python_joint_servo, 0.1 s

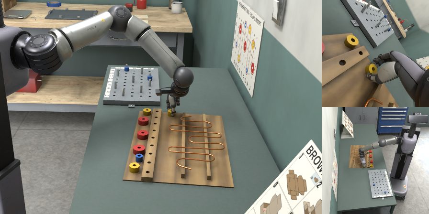R joints 113 27 -58 86 -90 77 41, 373 -491 20, 0 0 -100, 88 48 0, 22, tips 12 22 104, 20 57 105, 5 57 105, -8 34 54. Torso joints 774. Base. Camera -938 -889 689, 86 29 -43, 34 -94 4
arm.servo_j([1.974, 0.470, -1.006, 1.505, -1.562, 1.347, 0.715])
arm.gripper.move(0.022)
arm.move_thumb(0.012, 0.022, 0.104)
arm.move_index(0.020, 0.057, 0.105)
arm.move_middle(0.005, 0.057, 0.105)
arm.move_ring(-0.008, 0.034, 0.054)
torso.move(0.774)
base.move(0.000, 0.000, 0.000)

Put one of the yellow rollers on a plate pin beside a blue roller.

arm.servo_j([1.984, 0.461, -1.013, 1.515, -1.565, 1.351, 0.718])
arm.gripper.move(0.007)
arm.move_thumb(0.014, 0.032, 0.102)
arm.move_index(0.019, 0.051, 0.104)
arm.move_middle(0.005, 0.053, 0.104)
arm.move_ring(-0.008, 0.034, 0.052)
